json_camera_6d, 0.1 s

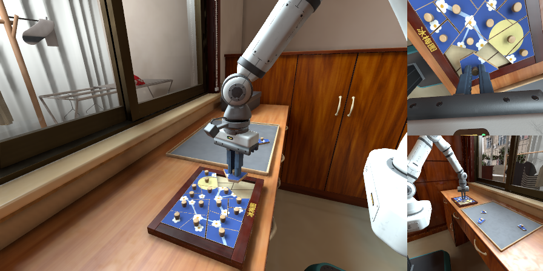R 87 97 545, 4 93 38, -73 -23 65, 11. Camera 369, -3 -93 -37
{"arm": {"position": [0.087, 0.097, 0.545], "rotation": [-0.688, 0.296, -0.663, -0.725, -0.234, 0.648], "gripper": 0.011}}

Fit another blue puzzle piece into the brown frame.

{"arm": {"position": [0.103, 0.111, 0.523], "rotation": [-0.477, 0.346, -0.808, -0.878, -0.143, 0.457], "gripper": 0.000}}
